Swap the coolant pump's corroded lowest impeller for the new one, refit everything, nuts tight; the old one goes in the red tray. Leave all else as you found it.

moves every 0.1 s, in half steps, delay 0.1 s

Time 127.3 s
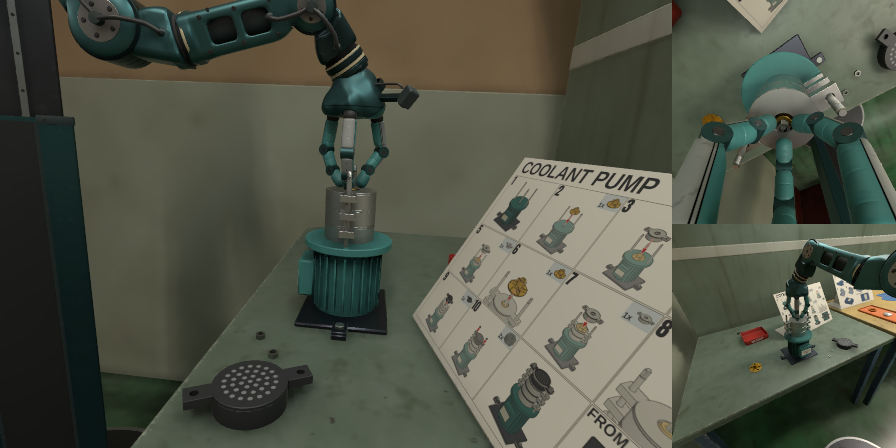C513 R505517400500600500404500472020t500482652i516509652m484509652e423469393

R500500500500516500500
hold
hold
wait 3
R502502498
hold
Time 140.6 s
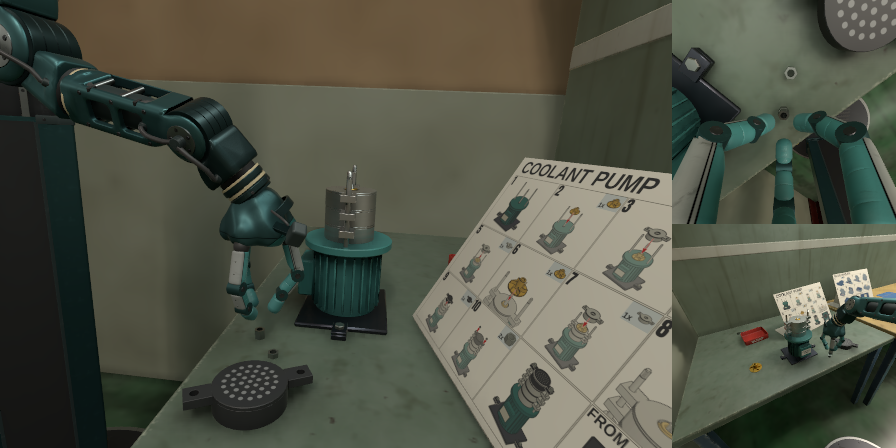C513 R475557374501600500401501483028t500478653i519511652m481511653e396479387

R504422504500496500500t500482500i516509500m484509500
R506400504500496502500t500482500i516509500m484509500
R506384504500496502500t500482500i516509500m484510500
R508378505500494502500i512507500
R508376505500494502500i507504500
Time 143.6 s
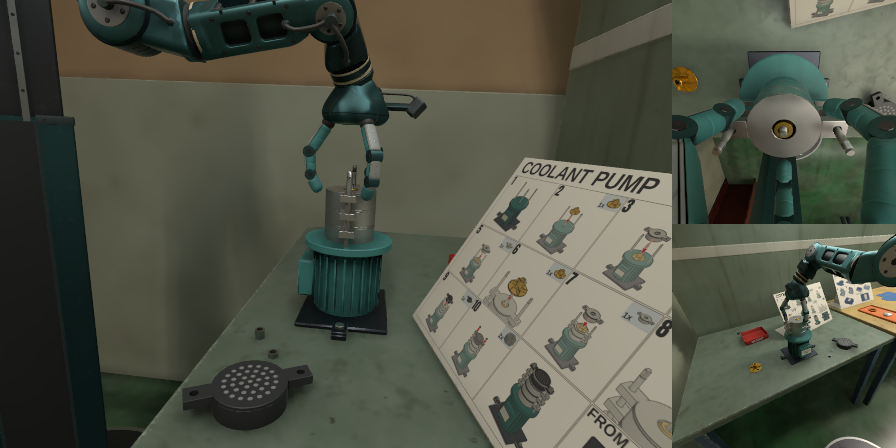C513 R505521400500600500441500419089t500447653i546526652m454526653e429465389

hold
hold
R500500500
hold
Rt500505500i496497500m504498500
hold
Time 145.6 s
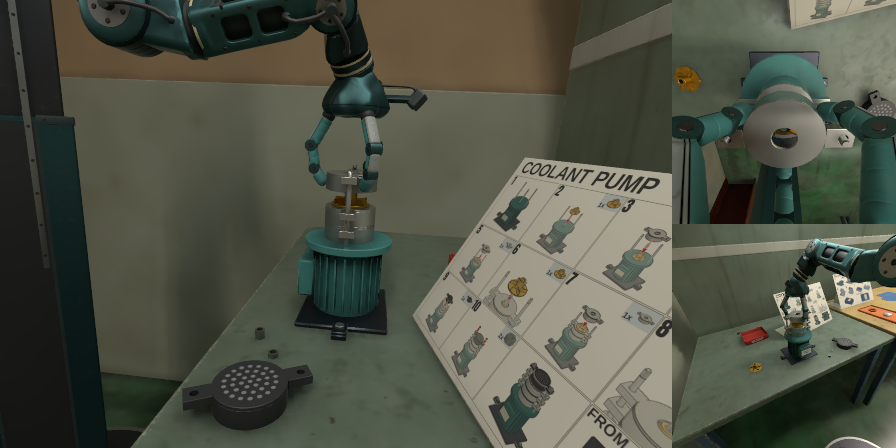C513 R506513400500600500441500419073t500455652i539523652m461522652e430465389

R494446480500510500500
R489466461500520502500
R479482435500530502500
R469492410500542500500
R463500393500550500500
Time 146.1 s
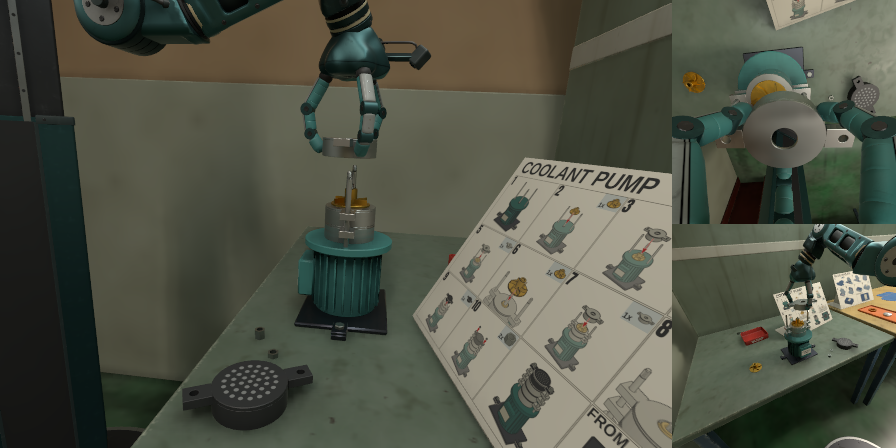C513 R502503390500600500428500431073t500455652i539523652m461522652e426467384

R461506385500556500500
R459520387498556500500
R459540393498554500500
R460564407498548502500
R464586423498540500500
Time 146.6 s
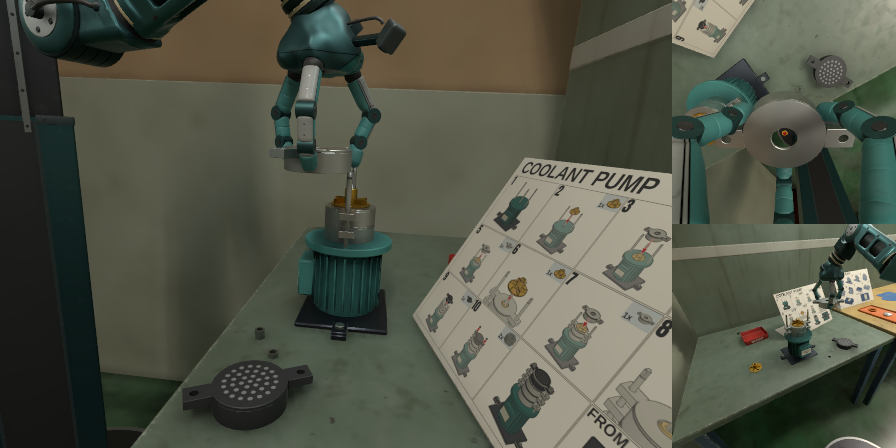C513 R492510361500600501404500473073t500455652i539523652m461522652e415472378

R465602439498532500500
R468610450500528500500
R471614458498526500500
R471616462498524500500
R473608464498520498500
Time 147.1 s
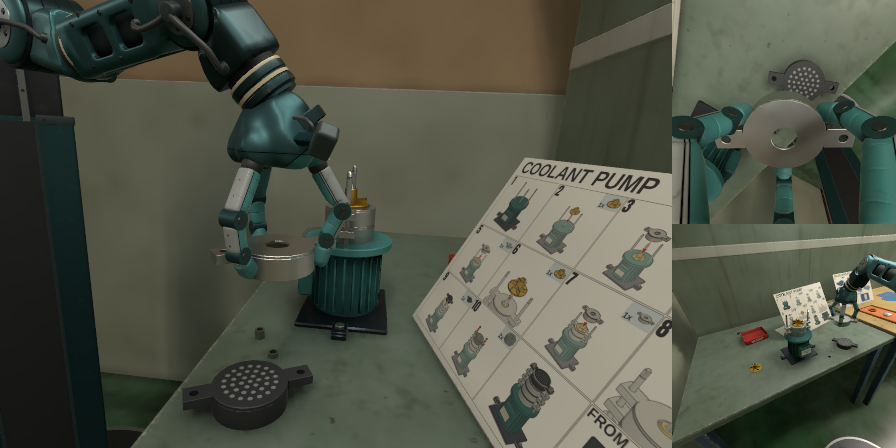C513 R483538346499600501400499502073t500455652i539523652m461522652e407475377

R477594468498518498500
R484572477498514500500
R493550489
R498528496
R500510500
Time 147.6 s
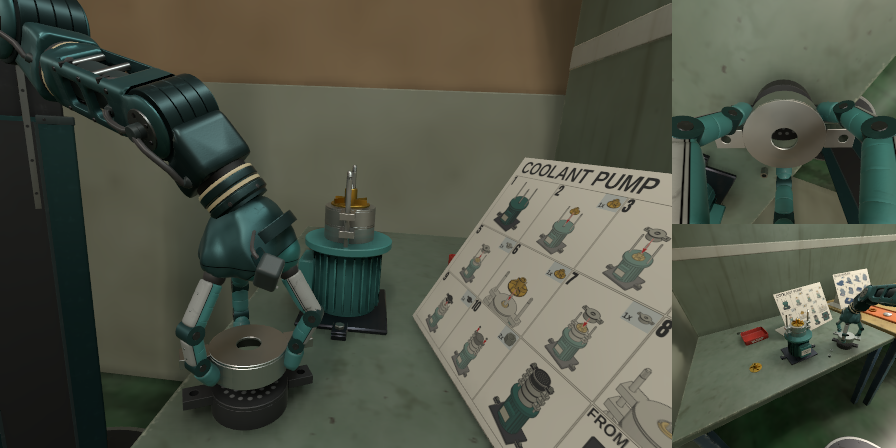C513 R479558340499600500401499514073t500455652i539523652m461522652e410473373

hold
hold
R500506502
R500514502
R500512502
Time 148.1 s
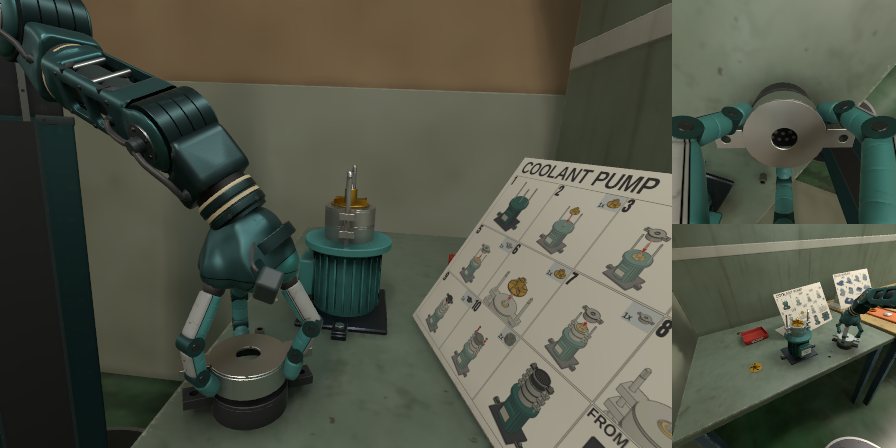C513 R479560340499600500401499513073t500455652i539523652m461522652e411473373

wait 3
R500500500t500509499i489494498m511494498
Rt500501500i500500501m500500501
Rt500499500i501500500m499500500
Rt500498500i501501500m499501500
Rt500498500i501501500m499501500
Rt500498500i502501500m498501500
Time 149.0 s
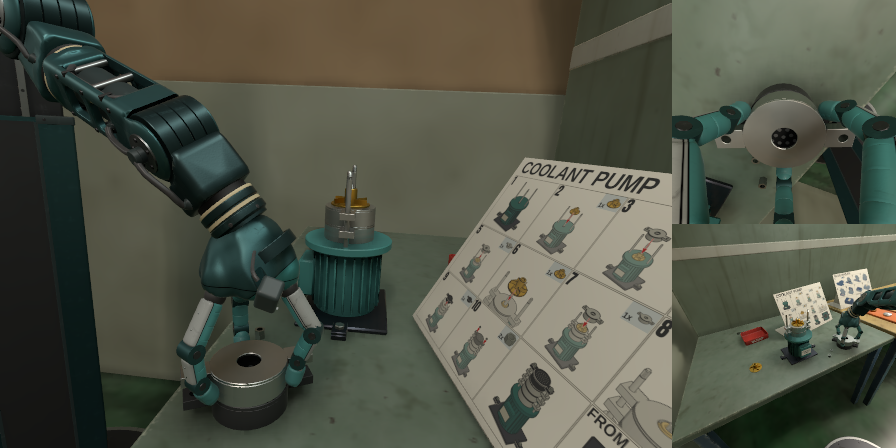C513 R479561340500600500401500513079t500453653i542524653m459524653e412472373

Rt500494500i506503500m494503500
Ri505503500
Ri503502500m496502500
hold
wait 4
R500492500
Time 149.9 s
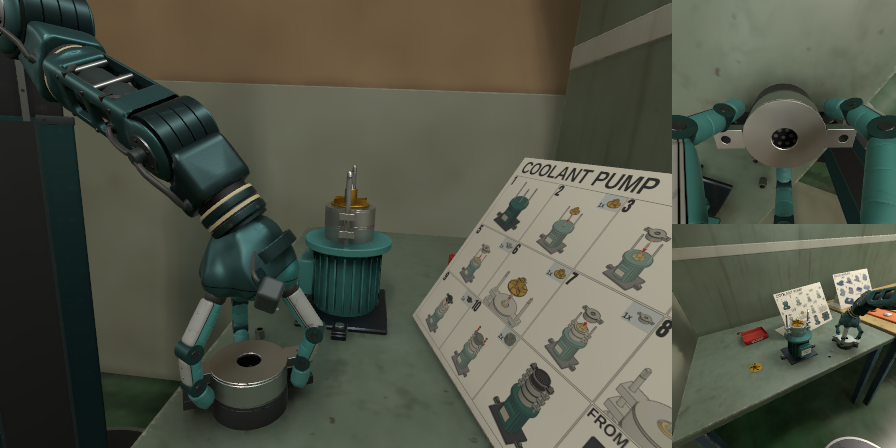C513 R479561340500600500401500513090t500447652i546527653m454527653e412472373

R500480500
R500466500500500498500
R498454502
R498452502
R498462500
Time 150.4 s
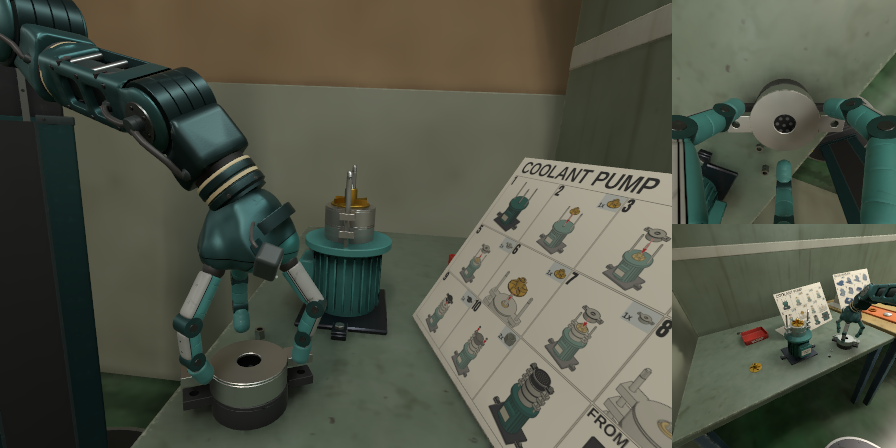C513 R479552341501600500401501513090t500447652i546527653m454527653e407475375

R500476500
hold
hold
hold
hold
R504482504500498500500t500503500i498499500m502499500
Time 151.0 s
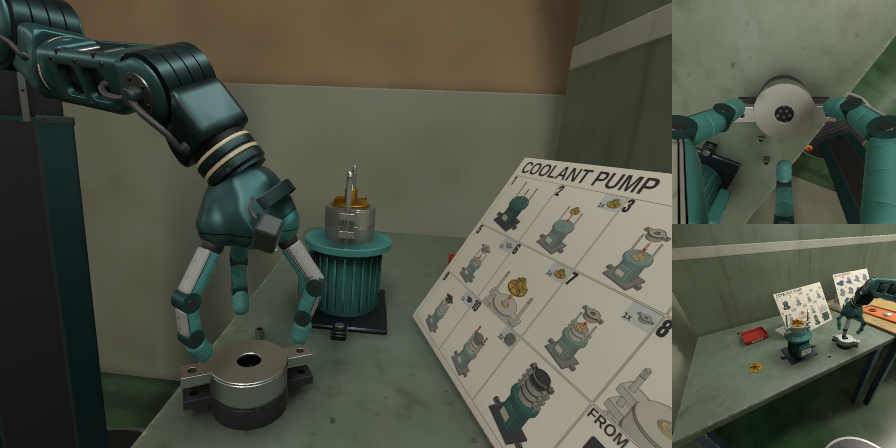C513 R479549341500600500401500513090t500447652i546527653m454527653e406475376

R507460507500496500500t500508500i493496500m507496500
R511434515500492500500t500512500i490494500m510494500
R516414521500488500500t500512500i490494500m510494500
R520394524500484502500t500512500i490494500m511494500
R522386530500480502500t500512500i489494500m511494500
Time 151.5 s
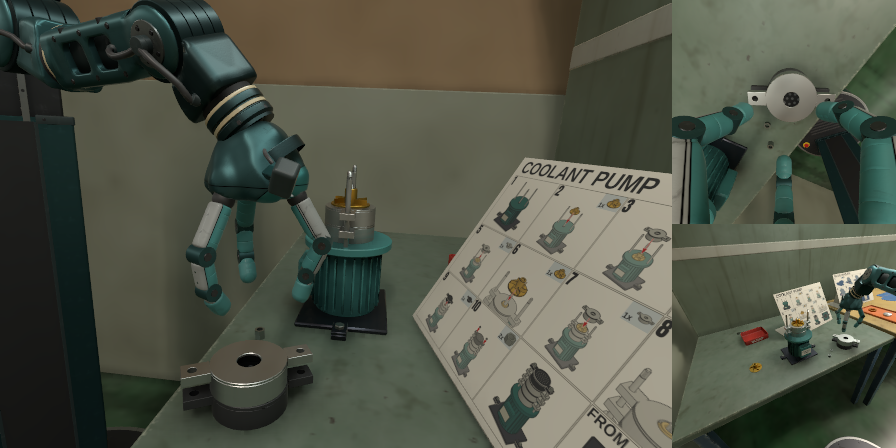C513 R482533344501600500400501507067t500460653i537521653m463521653e406475377

R528386544502474500500t500512500i489494500m511494500
R531398560502468502500t500507500i489494500m510494500
R538418579500458502500t500505500i495497500m505497500
R544442597500450502500t500501500
R545466611502446500500t500507498i493496497m508496497
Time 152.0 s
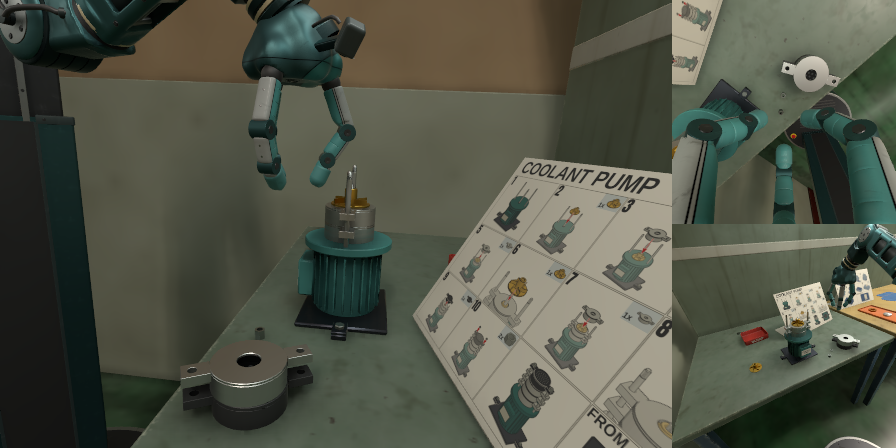C513 R490508359500600499403500477038t500473653i523514653m477514653e416472378

R545486617502444500500t500502500i498499500m502499500
R543496617502442500500t500505499i494496498m507496498
R543500611502444500500t500499501i501501501m498501501
R538500597502450500500
R531500582500460500500
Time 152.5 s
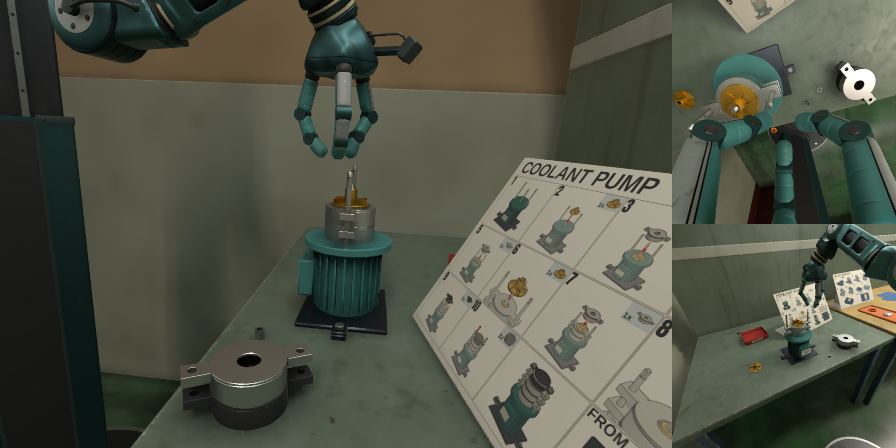C513 R501505389500600500426500433028t500477652i519511652m481511652e427466386

R521500559500472500500t500499500
R513500537502482500500
R505498516
R502498504
hold
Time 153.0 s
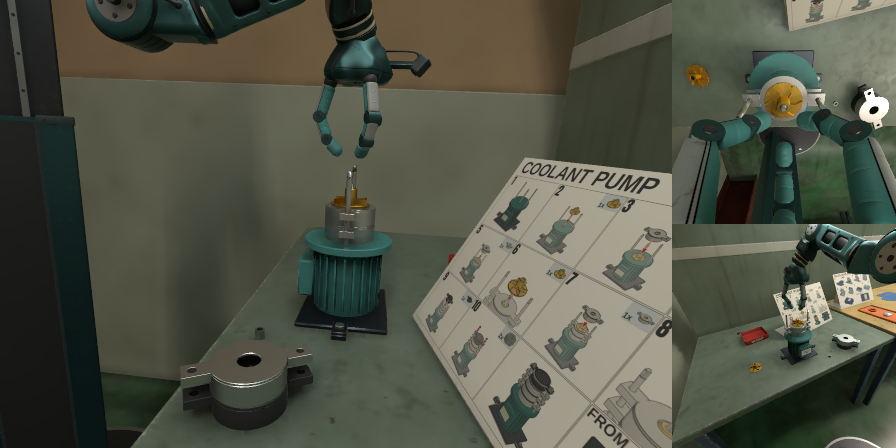C513 R506505400500600500440500420032t500476652i521512652m479512652e431464389

hold
R500514500500498500500
R500528500
R498544498
R498550498
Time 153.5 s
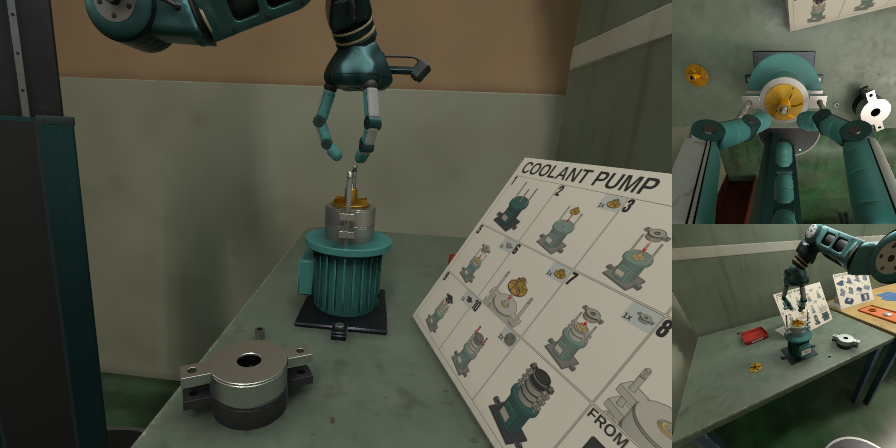C513 R506509400500600500441500419032t500476652i521512652m479512652e431464389

R500550500
R500540500500500498500
R500532500
R500522500
R500512500
